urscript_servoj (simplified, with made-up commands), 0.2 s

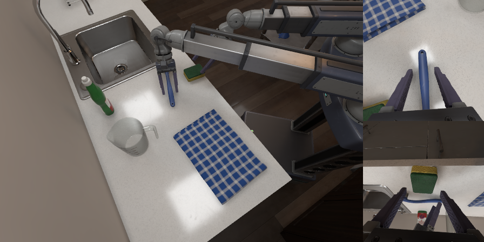R joints -11 77 56 19 -56 -32, 691 18 977, 49 37 -79, -60 80 0, 80. L joints -6 196 196 -23 -104 -62, 792 182 952, -20 40 -90, 91 42 -1, 51. Torso joints 676. Camera 604 637 1623, 13 -42 -90, -97 -25 -2
right: servoj([-0.1881, 0.077, 0.056, 0.3326, -0.9855, -0.5600])
right: rq_move(0)
left: servoj([-0.1047, 0.196, 0.196, -0.3983, -1.8108, -1.0844])
left: rq_move(92)
set_torso([0.676])

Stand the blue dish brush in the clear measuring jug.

left: servoj([-0.0636, 0.187, 0.187, -0.2627, -1.7193, -1.0966])
left: rq_move(102)
